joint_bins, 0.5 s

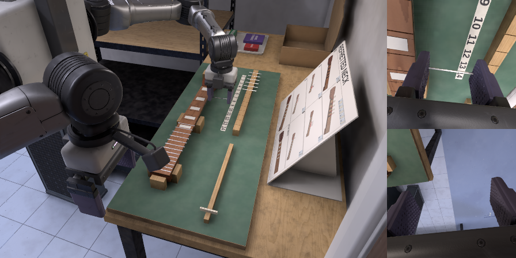R joints 117 68 -101 129 -74 94 -119, 380 -300 274, 0 0 -100, 0 -100 0, 94. L joints 74 60 -84 120 79 -88 -31, 439 277 93, 0 1 -100, 100 -2 0, 54. Torso joints 334. Base. Camera 606 -572 638, -23 75 -62, 96 29 -1

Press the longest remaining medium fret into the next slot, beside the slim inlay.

128 128 128 128 128 128 128 255 121 90 125 165 116 114 201 117 128 128 128 128
